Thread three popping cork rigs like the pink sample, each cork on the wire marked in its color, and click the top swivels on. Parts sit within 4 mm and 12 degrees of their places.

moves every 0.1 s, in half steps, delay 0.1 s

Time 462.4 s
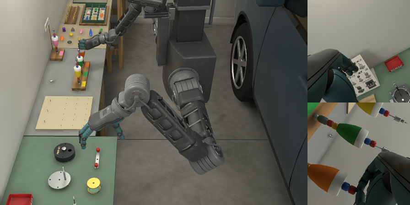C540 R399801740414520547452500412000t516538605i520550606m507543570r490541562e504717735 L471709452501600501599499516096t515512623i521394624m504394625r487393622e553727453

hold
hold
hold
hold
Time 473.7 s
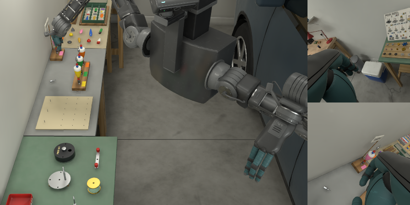C540 R382773680500600500454500589013t518527606i518566607m507543574r490541566e457661666 L583691418500600501565499576096t515512623i521394624m504394625r487393622e645710472

R493526507
R490540512500498500500
R485566519
R480588526500498500500
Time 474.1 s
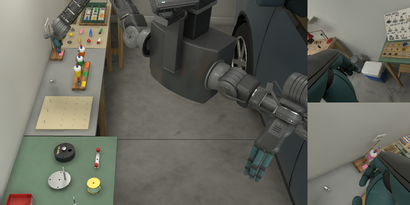C540 R380778681500600500453500588011t518528606i518566608m507543574r490540566e454664666 L583691418500600501565499576096t515512623i521394624m504394625r487393622e645710472

R477598529500496500500
R475598529
R475598529502496502500
R475598529502496502500
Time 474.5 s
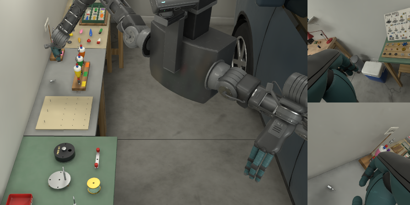C540 R376798687501600499451501587012t518528606i518566608m507543574r490540566e444678668 L583691418500600501565499576096t515512623i521394624m504394625r487393622e645710472

R475598529
R475598529500496502500
R475598529
R476596527500496500500
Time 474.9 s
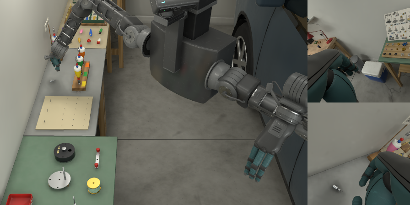C540 R370818693500600500449500586012t518528606i518566608m507543574r490540566e435696667 L583691418500600501565499576096t515512623i521394624m504394625r487393622e645710472

R479582518
R481564510
R484542503
R490526500500498502500
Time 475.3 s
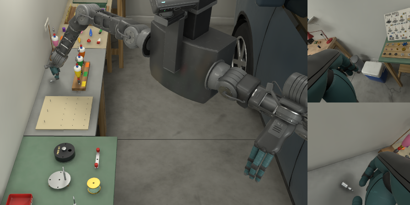C540 R366836696501600500448501585012t518528606i518566608m507543574r490540566e430714663 L583691418500600501565499576096t515512623i521394624m504394625r487393622e645710472

R494512499
hold
hold
hold
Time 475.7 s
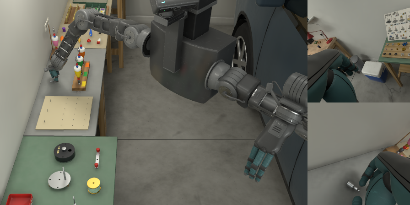C540 R365839696500600500447500585012t518528606i518566608m507543574r490540566e430718662 L583691418500600501565499576096t515512623i521394624m504394625r487393622e645710472

R492504503502502500500
R483512509502504500500
R474520513500508500500
R472526513500508500500
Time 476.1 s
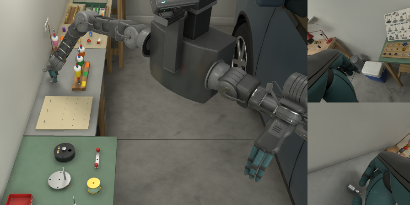C540 R362841697500600500448500586012t518528606i518566608m507543574r490540566e429721661 L583691418500600501565499576096t515512623i521394624m504394625r487393622e645710473

R479526508500508500500
R490524502
R496516501
R498510500502502502500
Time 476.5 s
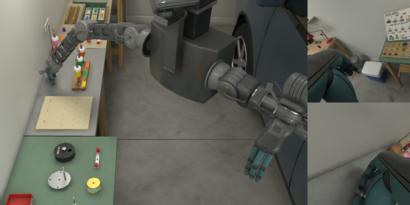C540 R359846699501600500452500588012t518528606i518566608m507543574r490540566e429730657 L583691418500600501565499576096t515512623i521394624m504394625r487393622e645710472

hold
R500502500500500500500
hold
Ri500500499
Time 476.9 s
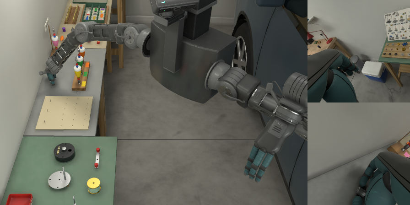C540 R358847699500600501453500588012t518528606i518566608m507543574r490540566e429732656 L583691418500600501565499576096t515512623i521394624m504394625r487393622e645710472

Rt500504500i501494500
Ri500495500
Rt500504500i500495500
Ri501495500
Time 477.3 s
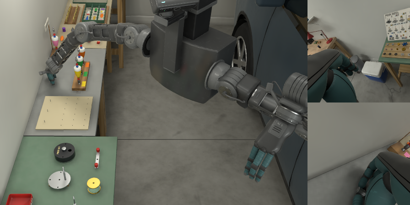C540 R358847699500600500453500588006t518531606i518561608m507543574r490540566e429732656 L583691418500600501565499576096t515512623i521394624m504394625r487393622e645710472

Rt500502500i501495500
Rt500502500i501495500
Ri500500499
R502502500t500501498i500498498m500500499r500501499
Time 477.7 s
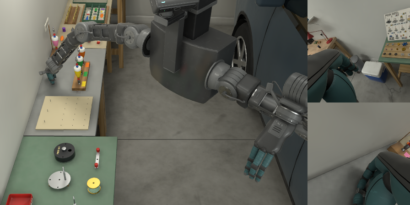C540 R358847699500600501453500588002t517533607i519557609m507543574r490540566e429732656 L583691418500600501565499576096t515512623i521394624m504394625r487393622e645710472

Ri500497498m500500497r501500497
Rt500502499i500496499
Rm500500497r500500497
Rm500500497r500500497
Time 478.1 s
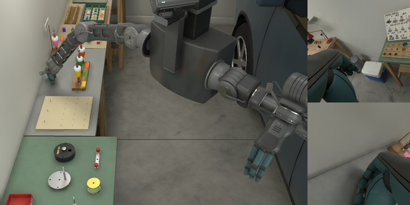C540 R359847699500600501453500588001t517534606i519556608m507543571r490540564e429732656 L583691418500600501565499576096t515512623i521394624m504394625r487393622e645710472

Rm500500497r500500497
Rm500500497r500501498
hold
R500500500t501503498i501496498r500501499
R500494500t501508496i502492496r500501499
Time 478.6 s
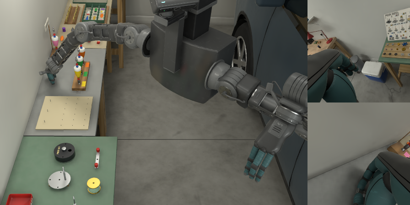C540 R359847699500600501453500588001t517534606i519556608m507544567r490541560e429732656 L583691418500600501565499576096t515512623i521394624m504394625r487393622e645710472

R498484500t501512494i502488493m500501498r500501498
R498466502502498500500t501512494i502488493r500501498
R499450506506496499500t502513494i501487492m500500497r500501498
R502432512514488497500m500501498r500501498
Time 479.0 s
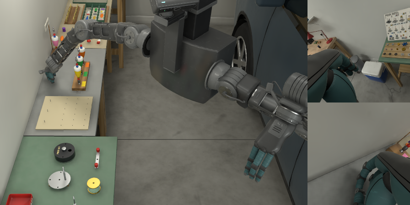C540 R359843699500600501452499588000t517535606i522555608m507544566r490542558e429728658 L583691418500600501565499576096t515512623i521394624m504394625r487393622e645710473

R505422515521480494500m500501498
R508420521527476491500
R511424524529476491500
R513426526529476491500
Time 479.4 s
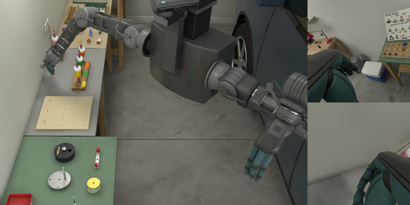C540 R359828703503599515442489581000t518535606i519555608m507545563r490543556e430714663 L583691418500600501565499576096t515512623i521394624m504394625r487393622e645710472

R513428528529476493500
R516430532529476493500
R520432533527476491500
R525436536527476491500
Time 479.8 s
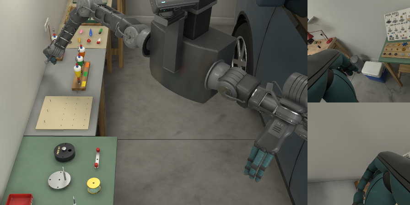C540 R362813709503593537428477565000t518535606i519555608m507545563r490543556e433701666 L583691418500600501565499576096t515512623i521394624m504394625r487393622e645710472

R531440537529474491500e524448510
R538446540529474491500
R542450541529476493500
R547454544529476493500
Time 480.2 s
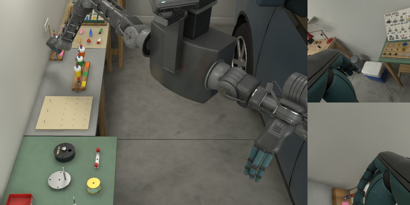C540 R368799718500583555416470545000t518535606i519555608m507545563r490543556e437691668 L583691418500600501565499576096t515512623i521394624m504394625r487393622e645710473

R551458543527476493500
R555462545527476491500
R557466544529476491500
R561470546529476493500
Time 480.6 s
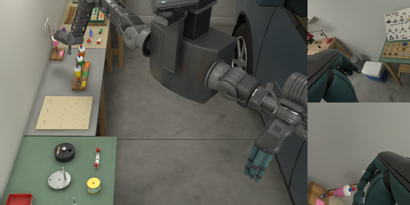C540 R379790728493571570408468524000t518535606i519555608m507545563r490543556e441683668 L583691418500600501565499576096t515512623i521394624m504394625r487393622e645710473

R564474547529476493500
R566476549529476493500
R566478549529476493500
R568482546529476491500
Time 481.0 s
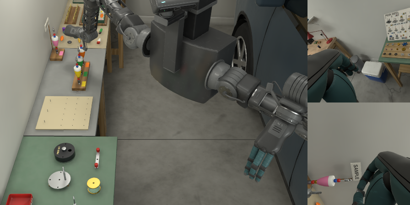C540 R391783738483555582405470500000t518535606i519555608m507545563r490543556e442681668 L583691418500600501565499576096t515512623i521394624m504394625r487393622e645710473

R569484544529476491500
R571486542529476493500
R569492534529474493500
R552512505529474493500
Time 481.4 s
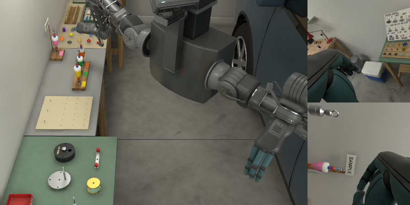C540 R405779748471538588405478478000t518535606i519555608m507545563r490543556e440687668 L583691418500600501565499576096t515512623i521394624m504394625r487393622e645710473

R532534476529476493500e472572493
R505548452529476493500e471570487
R486552448529478491500e480560490
R474544458523482494500e494544499
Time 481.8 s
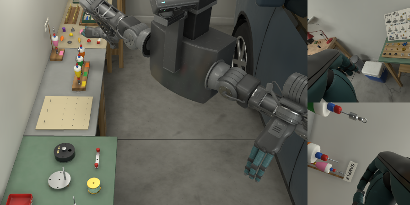C540 R412784744456522587410490457000t518535606i519555608m507545563r490543556e435701667 L583691418500600501565499576096t515512623i521394624m504394625r487393622e645710473

R475536474518486497500e498534500
R478522492510492498500e500522502
R485512505t500513493i503487491e498516498
R489502506e497502496
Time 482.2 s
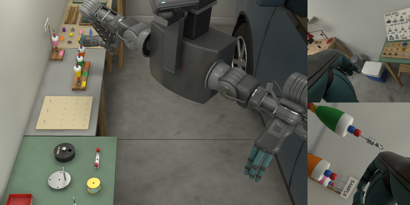C540 R407791738448512584415499447000t518535606i519555608m507545563r490543556e434708667 L583691418500600501565499576096t515512623i521394624m504394625r487393622e645710472

R496500503e500500500
hold
hold
R492500503495498497500
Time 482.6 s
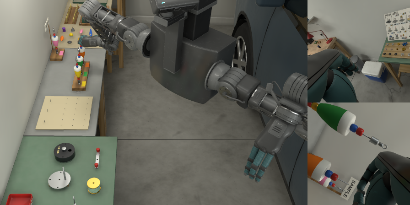C540 R405792739448512584415500447000t518535606i519555608m507545563r490543556e434709667 L583691418500600501565499576096t515512623i521394624m504394625r487393622e645710472

R483500505491498494500
R473504509486500490500
R471512509484502489500
R483514505486500490500
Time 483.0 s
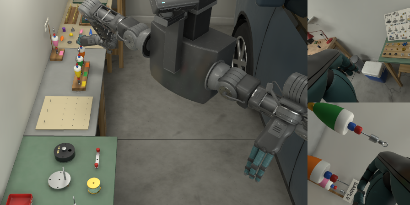C540 R402792740448519583415500447000t518535606i519555608m507545563r490543556e434706667 L583691418500600501565499576096t515512623i521394624m504394625r487393622e645710472

R492510501491500496500
hold
R500502500
hold
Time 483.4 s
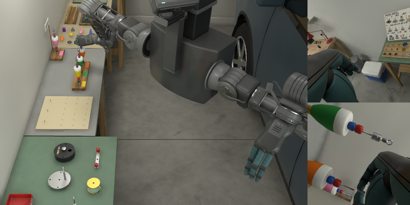C540 R400795741449527582415500447000t518535606i519555608m507545563r490543556e434705667 L583691418500600501565499576096t515512623i521394624m504394625r487393622e645710472

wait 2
R500504500
R500508500
R500510500
R500510500
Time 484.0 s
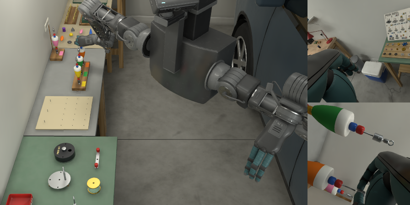C540 R400795741449527582415500447000t518535606i519555608m507545563r490543556e434706667 L583691418500600501565499576096t515512623i521394624m504394625r487393622e645710472

R500510500
R500508500
R500506500
R500506500
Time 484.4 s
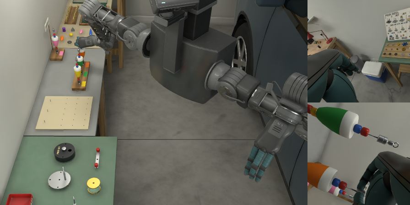C540 R400797741449527582415500447000t518535606i519555608m507545563r490543556e434708667 L583691418500600501565499576096t515512623i521394624m504394625r487393622e645710472

R500506500
R500506498500500498500
hold
hold
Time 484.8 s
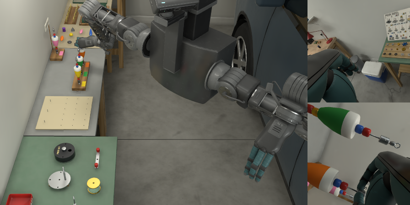C540 R400798741449527582415500447000t517535606i519555608m507545563r490543556e434709667 L582691418500600501565499576096t515512623i521394624m504394625r487393622e645710472

R502508498t501515492i503484489
R502512498t502520488i505480484
R502514498t503521487i505479483
R502514498t503522487i505478483
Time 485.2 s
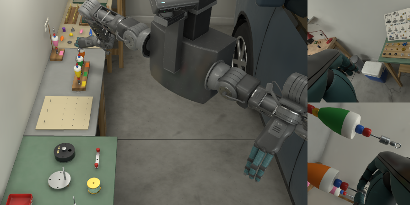C540 R400798741449527582415500447000t517535606i519555608m507545563r490543556e434709667 L582691418500600501565499576096t515512623i521394624m504394625r487393622e645710472

R502514498
hold
hold
hold
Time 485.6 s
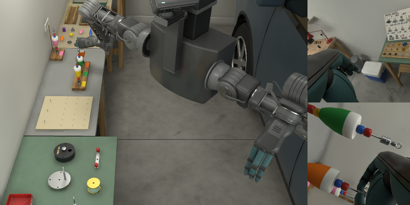C540 R400798741449527582415500447000t516536606i519555608m507545563r490543556e434709667 L582691418500600501565499576096t515512623i521394624m504394625r487393622e645710472

R502506498
R504500497
R502500498
hold
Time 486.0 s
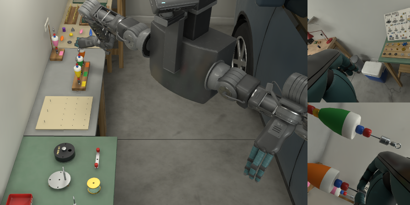C540 R400798740449527582415500447000t516536606i519555609m507545563r490543556e434709667 L582691418500600501565499576096t515512623i521394624m504394625r487393622e645710472

hold
Rt503517490i504482486
R500500500t501506497i501493496
Rt500499500i500501500
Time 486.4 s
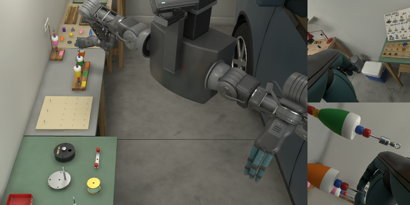C540 R400798740449527582415500447000t516536606i519555609m507545563r490543556e434709667 L583691418500600501565499576096t515512623i521394624m504394625r487393622e645710472

Rt500497500i500503500
Rt500495500i499505500
Rt500489500i498512499m500499505r500498504
R500498500t501493502i499510499m500499506r500497506
